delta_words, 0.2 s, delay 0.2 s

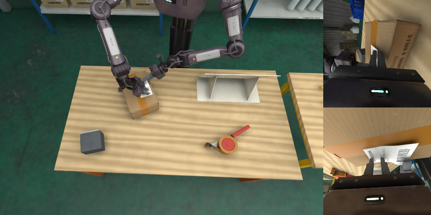R -99 1032 571, 54 83 13, -23 0 97, 20. L -110 1029 654, -81 50 -30, 47 86 17, 4. Base. Camera 1153, -1 91 41, 100 1 0

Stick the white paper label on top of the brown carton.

R down 4 away 1 tipaway 0 close 1 L right 6 up 3 away 3 open 10 B500500500
